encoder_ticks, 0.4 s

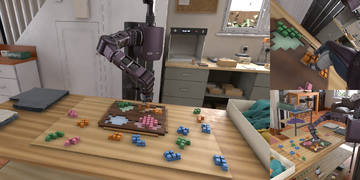R joints 86 47 -116 84 126 -77 -121, 411 -211 58, 0 1 -100, -82 58 0, 16, tips 12 19 104, 12 58 105, 5 38 53, -9 36 47, -18 35 43. Torso joints 698. Base. Camera 1087 -582 444, -85 39 -36, 41 91 3
3029,2588,732,3007,3487,1173,670,16,12,19,104,12,58,105,5,38,53,-9,36,47,-18,35,43,698,0,0,2048

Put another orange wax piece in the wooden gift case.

3028,2579,713,3002,3488,1191,659,1,13,30,101,14,47,103,5,38,53,-9,36,46,-18,35,43,697,0,0,2048
